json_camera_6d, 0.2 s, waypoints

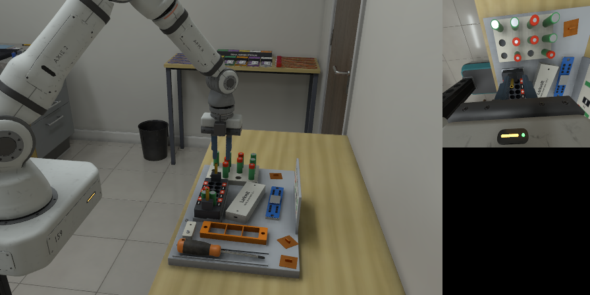R 1 21 1152, -1 91 42, 99 7 -13, 27. Base. Camera 1440, 0 -91 -42
{"arm": {"position": [0.001, 0.021, 1.152], "rotation": [0.146, -0.410, 0.900, 0.989, 0.067, -0.130], "gripper": 0.027}, "base": [0.000, 0.000, 0.000]}

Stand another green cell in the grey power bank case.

{"arm": {"position": [0.014, 0.030, 1.199], "rotation": [0.149, -0.416, 0.897, 0.989, 0.070, -0.132], "gripper": 0.027}, "base": [0.001, 0.000, 0.001]}
